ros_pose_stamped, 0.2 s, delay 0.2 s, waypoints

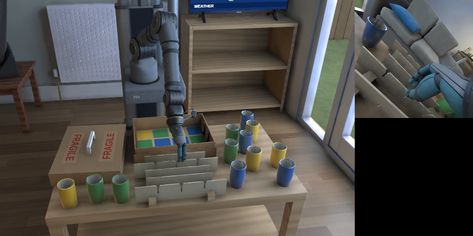R 595 102 538, 8 0 -100, 100 -1 8, 15, tips 13 25 104, 18 53 105, 3 53 105. Base. Camera 1555 -46 1256, -86 12 -49, 14 99 0
pose: {position: {x: 0.5951, y: 0.1018, z: 0.5381}, orientation: {x: 0.710, y: 0.704, z: 0.026, w: 0.027}}
gripper: {position: 0.0150}
thumb: {thumb_x: 0.0127, thumb_y: 0.0255, thumb_z: 0.1044}
index: {index_x: 0.0177, index_y: 0.0531, index_z: 0.1055}
middle: {middle_x: 0.0035, middle_y: 0.0531, middle_z: 0.1050}
base: {forward: 0.0000, left: 0.0000, turn_left: 0.000}

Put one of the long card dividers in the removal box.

pose: {position: {x: 0.5942, y: 0.1012, z: 0.5116}, orientation: {x: 0.710, y: 0.704, z: 0.025, w: 0.023}}
gripper: {position: 0.0049}
thumb: {thumb_x: 0.0127, thumb_y: 0.0307, thumb_z: 0.1044}
index: {index_x: 0.0177, index_y: 0.0471, index_z: 0.1055}
middle: {middle_x: 0.0035, middle_y: 0.0481, middle_z: 0.1050}
base: {forward: 0.0001, left: -0.0002, turn_left: 0.000}
